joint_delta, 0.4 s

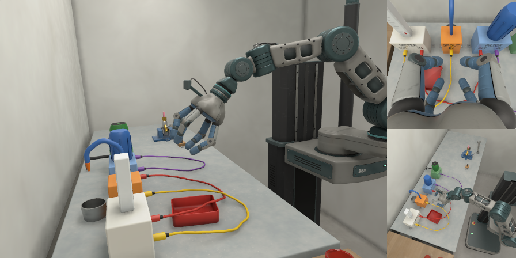R joints -7 119 33 75 -13 31 128, 53 -582 184, -6 -66 -74, -67 58 -47, 60, tips 0 -39 158, 39 0 158, 0 39 157, -40 0 158. Torso joints 582. Base. Camera 810 -819 391, -92 33 -21, 34 94 -6

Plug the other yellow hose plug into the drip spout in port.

done
